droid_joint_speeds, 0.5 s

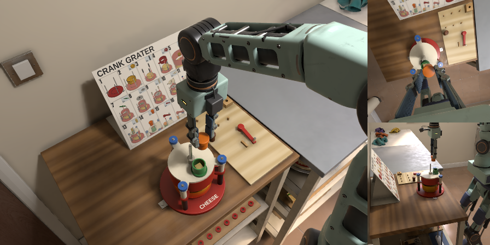R joints 60 5 59 112 -5 66 1, 415 -21 277, 1 0 -100, 1 -100 0, 36. Torso joints 397. Base. Camera 48 268 889, 54 -35 -77, -59 -81 -5

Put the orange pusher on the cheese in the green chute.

[-0.11, 0.05, 0.00, 0.20, -0.08, -0.22, 0.18, 0.77, 0.000, 0.000, 0.000, 0.000]
